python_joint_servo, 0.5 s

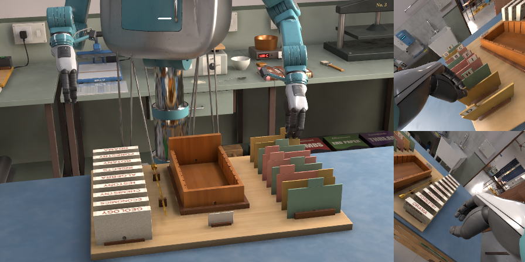R joints 11 12 -23 111 17 -78 -1, 422 -112 243, 0 0 -100, 87 49 0, 25, tips 15 27 125, 21 66 125, 4 67 125. L joints -42 19 24 108 28 -37 19, 214 450 116, 7 -12 -99, -87 -49 0, 0, tips 16 -40 124, 21 -55 125, 4 -55 125. Torso joints 580. Base. Camera 1687 703 690, -88 -32 -36, -33 94 -3
right.servo_j([0.188, 0.211, -0.396, 1.942, 0.301, -1.367, -0.013])
right.gripper.move(0.025)
right.move_thumb(0.015, 0.027, 0.125)
right.move_index(0.021, 0.066, 0.125)
right.move_middle(0.004, 0.067, 0.125)
left.servo_j([-0.727, 0.335, 0.418, 1.892, 0.480, -0.644, 0.325])
left.gripper.move(0.000)
left.move_thumb(0.016, -0.040, 0.124)
left.move_index(0.021, -0.055, 0.125)
left.move_middle(0.004, -0.055, 0.125)
torso.move(0.580)
base.move(0.000, 0.000, 0.000)

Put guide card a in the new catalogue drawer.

right.move_thumb(0.015, 0.026, 0.124)
right.move_index(0.021, 0.067, 0.125)
left.servo_j([-0.747, 0.339, 0.439, 1.945, 0.485, -0.682, 0.339])
left.move_thumb(0.016, -0.054, 0.119)
left.move_index(0.020, -0.047, 0.121)
left.move_middle(0.004, -0.047, 0.121)
